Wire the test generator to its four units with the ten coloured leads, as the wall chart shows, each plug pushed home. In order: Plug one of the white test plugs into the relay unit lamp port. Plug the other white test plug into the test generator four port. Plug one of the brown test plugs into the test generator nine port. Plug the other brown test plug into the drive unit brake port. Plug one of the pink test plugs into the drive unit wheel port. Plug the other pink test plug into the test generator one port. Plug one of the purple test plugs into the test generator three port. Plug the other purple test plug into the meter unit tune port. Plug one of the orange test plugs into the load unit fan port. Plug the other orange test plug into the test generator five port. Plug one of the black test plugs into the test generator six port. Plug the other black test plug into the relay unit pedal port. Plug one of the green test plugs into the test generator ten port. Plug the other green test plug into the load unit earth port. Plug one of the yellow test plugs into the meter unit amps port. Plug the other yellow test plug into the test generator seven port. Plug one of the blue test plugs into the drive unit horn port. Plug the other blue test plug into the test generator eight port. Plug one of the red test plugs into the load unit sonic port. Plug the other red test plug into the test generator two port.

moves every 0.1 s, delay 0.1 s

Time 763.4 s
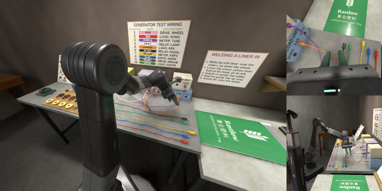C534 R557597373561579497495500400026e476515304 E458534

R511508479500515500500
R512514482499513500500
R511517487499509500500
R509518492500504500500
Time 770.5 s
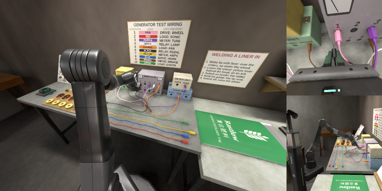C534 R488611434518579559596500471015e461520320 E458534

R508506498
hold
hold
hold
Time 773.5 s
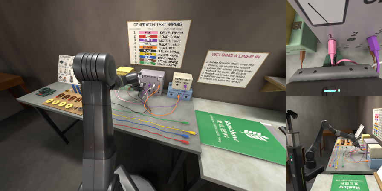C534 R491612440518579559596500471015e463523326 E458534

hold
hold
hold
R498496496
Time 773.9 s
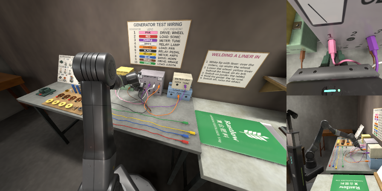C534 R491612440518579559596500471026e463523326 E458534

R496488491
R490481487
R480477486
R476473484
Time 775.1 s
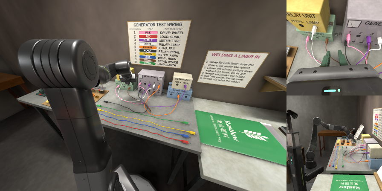C534 R471587424501579562600500498026e459512301 E458534

R478495490500482501500
R479496490500482501500
R479498490500481500500
R479500490500481500500
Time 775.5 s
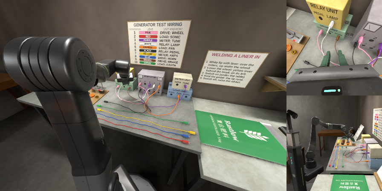C534 R461586420482579559596500529026e460512297 E458534

R479501490500482500500
R479501490500482500500
R479502490500481500500
R480504490499481500500
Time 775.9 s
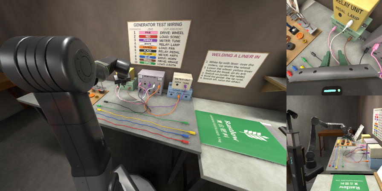C534 R453587416468579553586499552026e460511297 E458534

R480506490499482500500
R479508489500482500500
R479509489500482501500
R480510489500482501500
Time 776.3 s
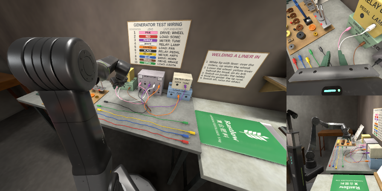C534 R444590412455579542568500573026e460512300 E458534

R480511490500482500500
R479512489500481500500
R479514489500481500500
R481517491500484500500
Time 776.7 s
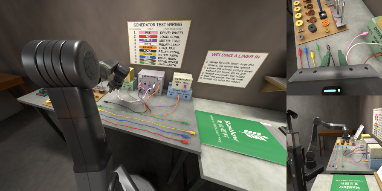C534 R434597407444579526542500591026e459514305 E458534

R482522493500487500500
R484523496500491500500
R488520499
R493513500500499500500
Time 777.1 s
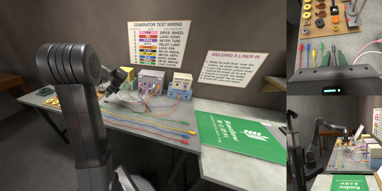C534 R428605406442579520532500595026e457516311 E458534

R498506499500499500500
R500501499
hold
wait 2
R492506501500498500500
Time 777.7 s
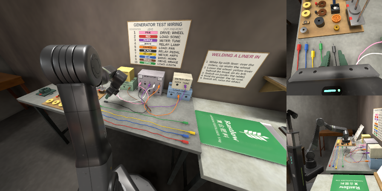C534 R428607406442579519532500595026e457516312 E458534

R485513503500496500500
R484520503500496500500
R487523502500497500500
R493521501
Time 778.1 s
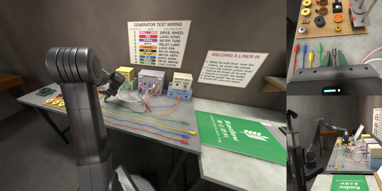C534 R422614408441579516527500596026e455519318 E458534

R498516499
R500509498
hold
hold
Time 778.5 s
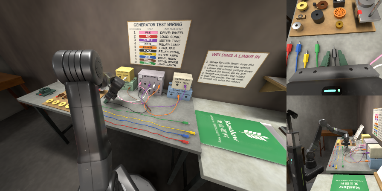C534 R421620408441579516526500597026e454521321 E458534

R500498499500500500474
hold
hold
hold
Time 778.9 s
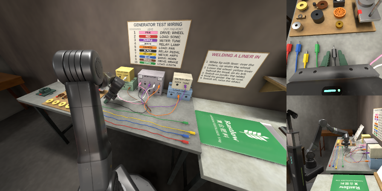C534 R421620408441579516526500597015e454521321 E458534

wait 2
R500498499
R500491500501501500500
R501484502501503500500
R503483504500507500500
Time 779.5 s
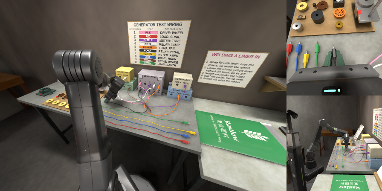C534 R421618408441579517527500596015e454520319 E458534

R504485508500511500500
R505485512500515500500
R507484514500517500500
R508483514500518500500
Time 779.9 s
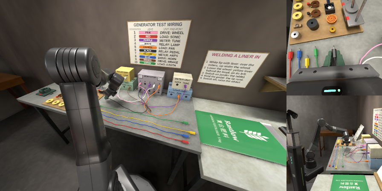C534 R423611413445579527545500589015e455518315 E458534

R508482514501519500500
R507482515501520500500
R508483515500519500500
R508483514500519500500
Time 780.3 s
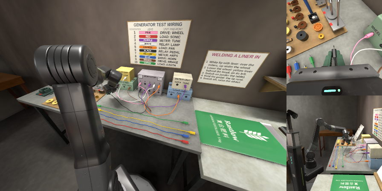C534 R427604420455579542568500573015e454516311 E458534

R508483514500519500500
R508483514501519499500
R508483515501519499500
R508483515500519500500
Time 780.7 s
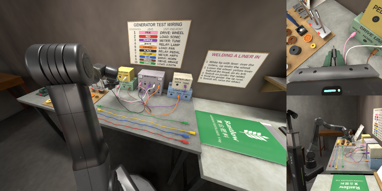C534 R430597426469579553586500551015e452515309 E458534

R508483514500519500500
R508483514501519500500
R508483514501519500500
R508484514500519500500
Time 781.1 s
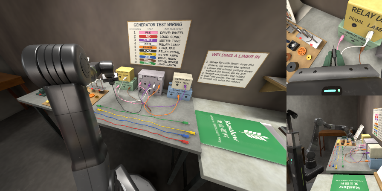C534 R434589433485579560597500524015e450516310 E458534

R508483513500520500500
R509484514501519500500
R508487514501518500500
R508498517500518500500
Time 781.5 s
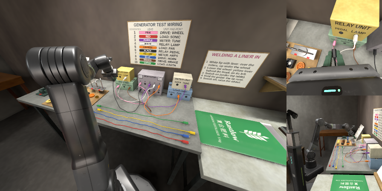C534 R438583440503579561600500495015e447518315 E458534

R509508520500517500500
R507512518500513500500
R505509511501509500500
R503504504501505500500
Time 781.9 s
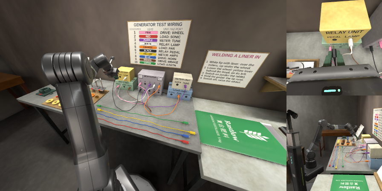C534 R441586448516579559596500473015e444524324 E458534

R501501500
hold
hold
hold
R502498503
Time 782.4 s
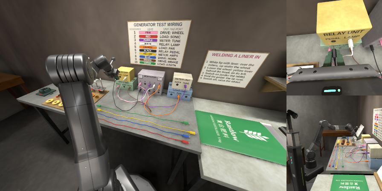C534 R441587449518579559596500470015e444524325 E458534

R503498508
R503499508
R502500506
R502498506
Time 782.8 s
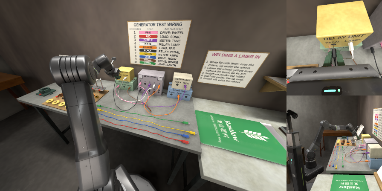C534 R442587452518579559596500470015e444526328 E458534

R503499507
R503499508
R503499509
R503499509
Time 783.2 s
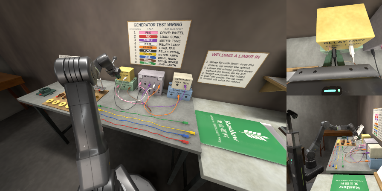C534 R443587455518580558595500470015e444528331 E458534

R503499510
hold
hold
R500499501
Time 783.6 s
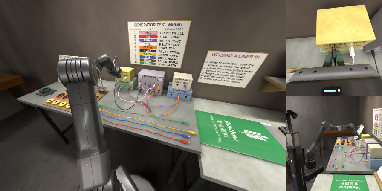C534 R444587456518580557595500470015e444529332 E458534

R499499498
R499499497
hold
hold
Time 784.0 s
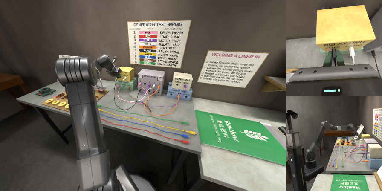C534 R443587456518579559596500470015e444528330 E458534

R500499498500500500511
hold
hold
hold
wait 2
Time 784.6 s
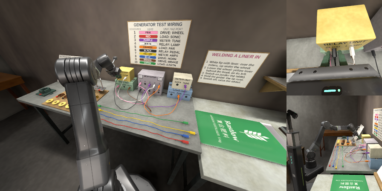C534 R443587455518579559596500470026e444528330 E458534

R499494496
R497487490
R495480484500499500500
R494478480500498500500
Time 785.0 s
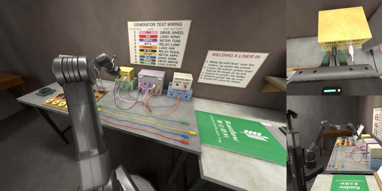C534 R442581451517579559596500471026e444525327 E458534

R493483479500495500500
R493493479500490500500
R492502480500486500500
R492506479500484500500
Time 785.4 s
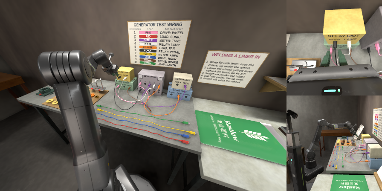C534 R439579443509579561599500484026e446520317 E458534

R491508478500482500500
R491508477500482500500
R491508477500482500500
R491508478500482500500
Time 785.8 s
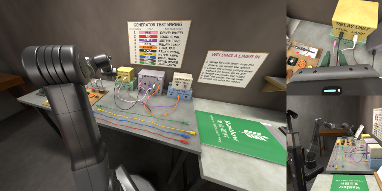C534 R435583434493579562599500512026e450516309 E458534

R491507478499482500500
R491508477499481500500
R492508477500481500500
R492508477500482500500
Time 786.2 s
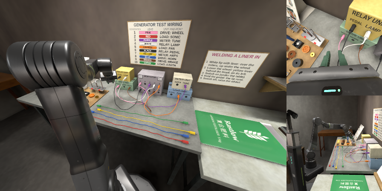C534 R431586425476579557592500539026e453513302 E458534

R491508477500482500500
R491508477500481500500
R491508477499481500500
R491508478499482500500
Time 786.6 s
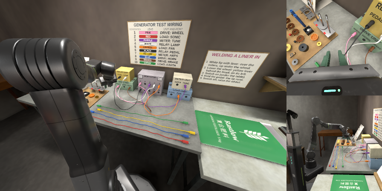C534 R427591414460579547576500565026e455512299 E458534

R491508477500482500500
R491508477500481500500
R492508477500481500500
R492509477499482500500
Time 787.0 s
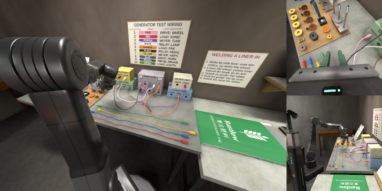C534 R423595404449579534555499584026e456512298 E458534

R492508477499482500500
R491508477500482500500
R491511480500484500500
R490517484500487500500
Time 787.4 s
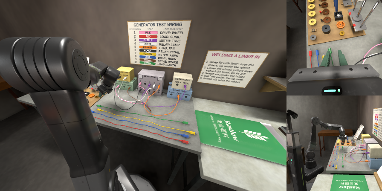C534 R420599396442579521534500594026e456512298 E458534

R490520490500491500500
R491519495500495500500
R494514499
hold
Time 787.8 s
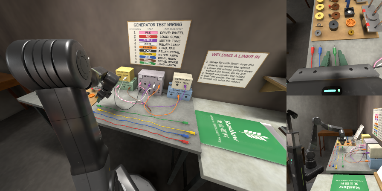C534 R416607393441579516526500597026e455513303 E458534

hold
hold
hold
hold
R494507500
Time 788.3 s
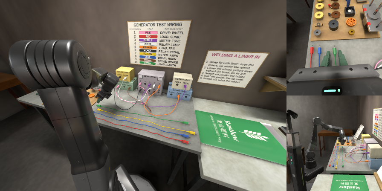C534 R416607393441579516526500597026e455513303 E458534

R489515502
R489521502
R492523501
R495521500
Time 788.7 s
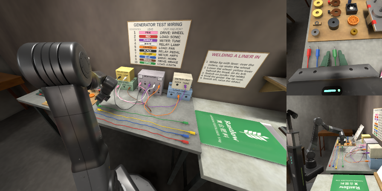C534 R412615394441579516526500597026e452515308 E458534

R498516500
R500508499
hold
hold
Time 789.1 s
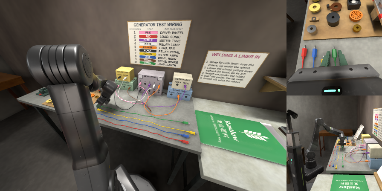C534 R412620394441579516526500597026e452516311 E458534

R500499499500500500474
hold
hold
hold
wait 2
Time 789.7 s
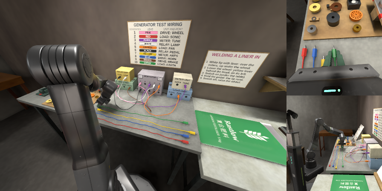C534 R412620394441579516526500597015e452516311 E458534

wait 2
R500489499
R501477498500502500500
R504464496500507500500
R507455495500512500500
